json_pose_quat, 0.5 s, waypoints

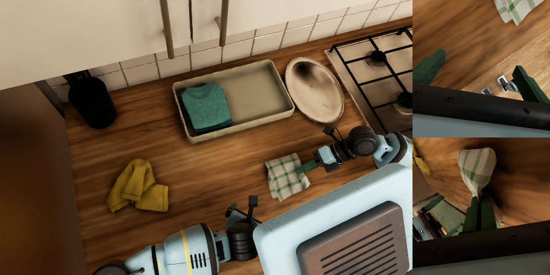R 488 -117 958, 0 76 -65, -1 -65 -76, 3. L 394 86 965, 36 -37 -85, -72 -70 0, 110. Base. Camera 253 279 1944, 40 -13 -91, -29 -96 1
{"right": {"position": [0.488, -0.117, 0.958], "rotation": [0.421, -0.907, 0.005, 0.002], "gripper": 0.003}, "left": {"position": [0.394, 0.086, 0.965], "rotation": [0.105, 0.887, -0.373, 0.249], "gripper": 0.110}, "base": [0.000, 0.000, 0.000]}

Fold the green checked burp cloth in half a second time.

{"right": {"position": [0.488, -0.147, 0.938], "rotation": [0.422, -0.907, 0.005, 0.001], "gripper": 0.004}, "left": {"position": [0.395, 0.086, 0.965]}}
